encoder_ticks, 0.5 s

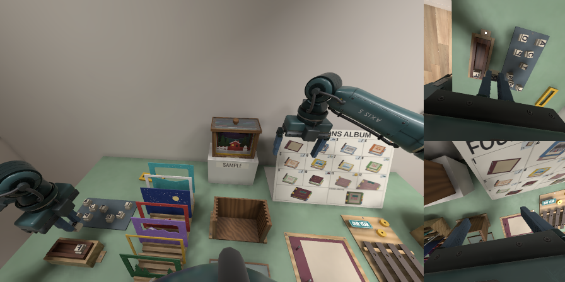R joints 83 40 -73 87 -96 102 -134, 517 -219 251, 0 0 -100, 0 -100 0, 110. L joints 82 100 -103 123 -101 72 117, 284 437 119, 1 1 -100, 100 3 1, 14. Torso joints 488. Base. Camera 115 9 589, 79 8 -61, 10 -99 0
2990,2508,1219,3043,954,3210,519,110,2987,3183,872,3451,893,2864,3381,14,488,0,0,2048

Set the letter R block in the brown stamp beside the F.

2979,2507,1229,3045,945,3212,518,110,3016,3261,789,3525,838,2841,3387,9,492,0,0,2048
